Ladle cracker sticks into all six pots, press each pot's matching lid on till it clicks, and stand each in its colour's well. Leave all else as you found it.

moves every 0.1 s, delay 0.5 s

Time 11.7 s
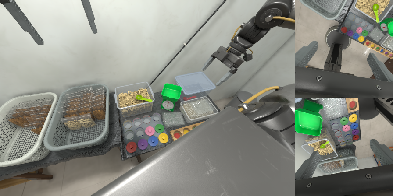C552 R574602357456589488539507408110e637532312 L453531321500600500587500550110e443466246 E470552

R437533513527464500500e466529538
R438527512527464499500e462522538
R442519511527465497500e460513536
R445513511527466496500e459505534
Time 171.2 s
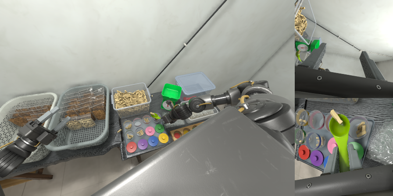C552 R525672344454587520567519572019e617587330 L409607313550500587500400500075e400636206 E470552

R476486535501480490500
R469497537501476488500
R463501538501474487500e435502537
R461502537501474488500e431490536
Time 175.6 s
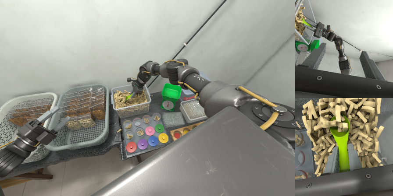C552 R464671389448583481462497593019e531582354 L409607313550500587500400500075e399636206 E470552

R500504490500519500500
R502501490500522501500
R502500490500523501500
R500501489500523501500
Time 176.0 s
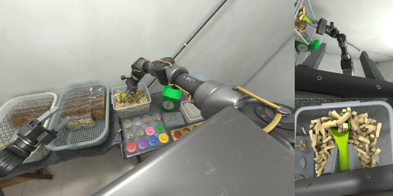C552 R457668388448583480460497591019e523581352 L409607313550500587500400500075e399636206 E470552

R499501489500523501500
R500500490500521500500
R504497493500517500500
R512491498499511500500
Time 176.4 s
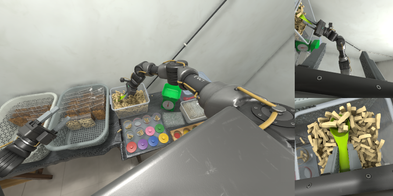C552 R457669384445583493483498599019e542587355 L409607313550500587500400500075e399636206 E470552

R521486503497506500500
R526483503488507497500
R527481501478512495500
R524479499470517493500
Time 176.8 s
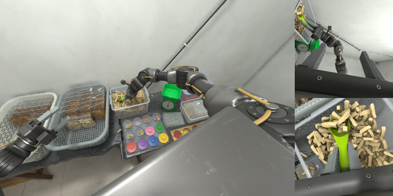C552 R457669380445583510514497599019e552593353 L409607313550500587500400500075e399636206 E470552

R522479498467519492500
R517481498470517493500
R513485499476513494500
R508492499486507496500
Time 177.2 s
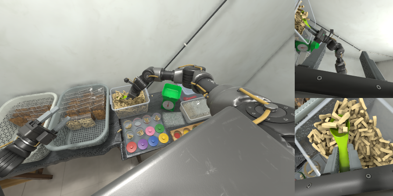C552 R467662381449586506530512595019e558588355 L409607313550500587500400500075e399636206 E470552

hold
R501499500499500500500
hold
hold
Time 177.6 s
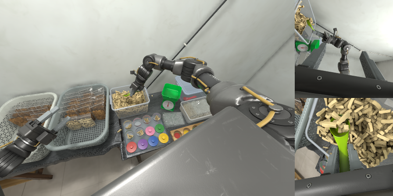C552 R475655380455587481552542574019e553582358 L409607313550500587500400500075e400636206 E470552

R500500500
hold
hold
hold
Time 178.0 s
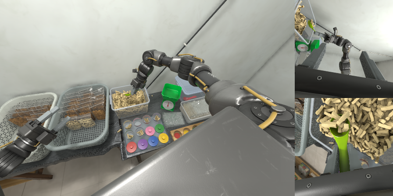C552 R475654380456587478554545571019e552581358 L409607313550500587500400500075e399636206 E470552

hold
hold
hold
hold
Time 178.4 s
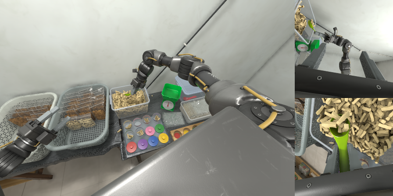C552 R475654380456587478554545571019e552581358 L409607313550500587500400500075e399636206 E470552

hold
hold
hold
hold
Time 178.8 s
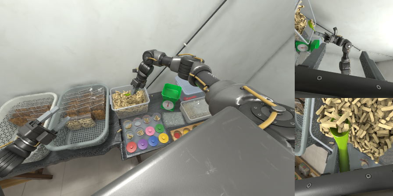C552 R475654380456587478554545571019e552581358 L409607313550500587500400500075e399636206 E470552

hold
hold
hold
hold
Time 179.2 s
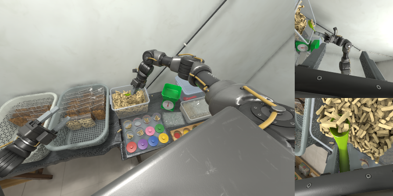C552 R475654380456587478554545571019e552581358 L409607313550500587500400500075e399636206 E470552

hold
hold
hold
hold
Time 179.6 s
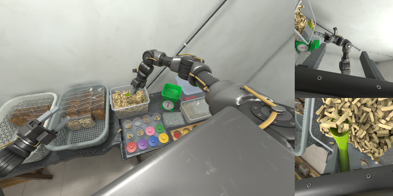C552 R475654380456587478554545571019e552581358 L409607313550500587500400500075e399636206 E470552

hold
hold
hold
hold
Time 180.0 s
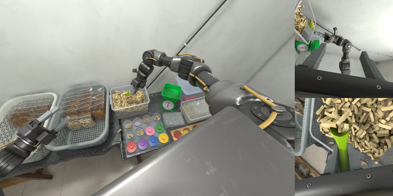C552 R475654380456587478554545571019e552581358 L409607313550500587500400500075e399636206 E470552

hold
hold
hold
hold
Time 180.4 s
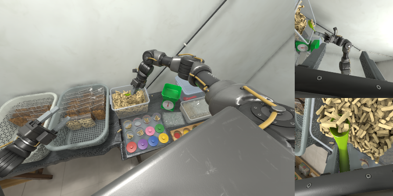C552 R475654380456587478554545571019e552581358 L409607313550500587500400500075e399636206 E470552

hold
hold
hold
hold
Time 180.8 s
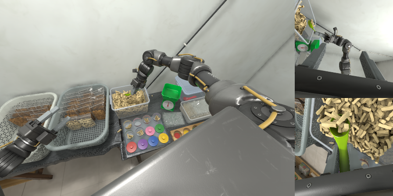C552 R475654380456587478554545571019e552581358 L409607313550500587500400500075e399636206 E470552

hold
hold
hold
R504500492503500500500
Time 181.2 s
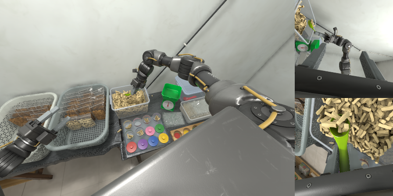C552 R475654380456587478554545571019e552581358 L409607313550500587500400500075e399636206 E470552

R508500481505501501500
R515499467509502502500
R521498457512503502500
R523497451514503503500e554520482
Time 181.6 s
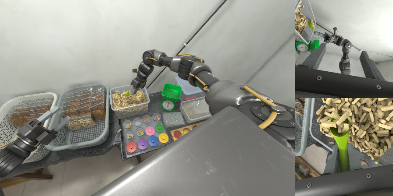C552 R475654380456587478554545571019e552581358 L409607313550500587500400500075e399636206 E470552

R522498449514503503500e546520480
R520501450513503503500
R518506452512503503500
R511520459508502502500
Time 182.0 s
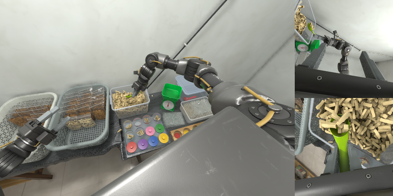C552 R481654369455589490556537574019e569586355 L409607313550500587500400500075e399636206 E470552

R505534466504501501500
R500544470
R498548473
R496546475499503503500
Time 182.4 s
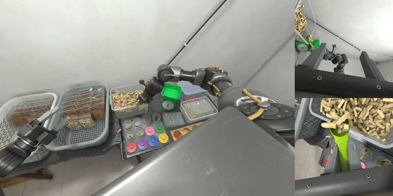C552 R488654352451587508558526577019e585594347 L409607313550500587500400500075e399636206 E470552

R495540476495509506500
R494528480489519513500
R491516486483528520500
R490506492478533524500
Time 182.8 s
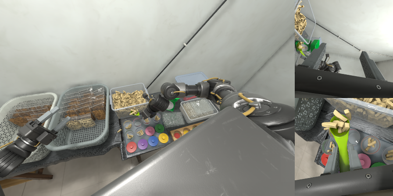C552 R490669337451586513559522578019e587606338 L409607313550500587500400500075e399636206 E470552

R489500497474535526500
R489495502472533527500
R491494505471531527500
R494492507468528528500
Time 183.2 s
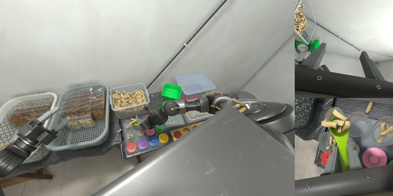C552 R488683328443581513568537563019e593617324 L409607313550500587500400500075e400636206 E470552

R498492508466526528500
R502491510465522528500
R505491512464520528500
R508491514463517529500
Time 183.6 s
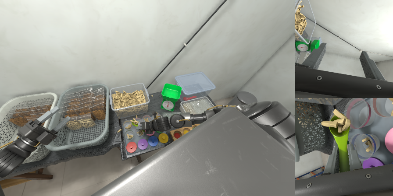C552 R483683328423561519562579501019e599623311 L409607313550500587500400500075e399636206 E470552

R510492514462514529500
R513493515461510529500
R513494514463507528500
R512494511471505524500
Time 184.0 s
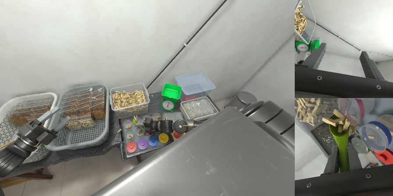C552 R484679332410537522520581445019e601626301 L409607313550500587500400500075e399636206 E470552

R508492508481503519500
R504492504491501512500
R501494501498500506500
R500497500
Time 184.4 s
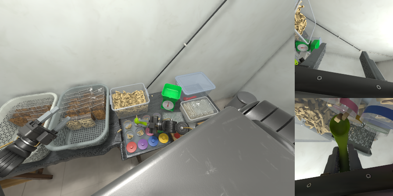C552 R488677337404515524486547413019e601630294 L409607313550500587500400500075e399636206 E470552

R500499500500500501500
hold
hold
R498495497508499494500
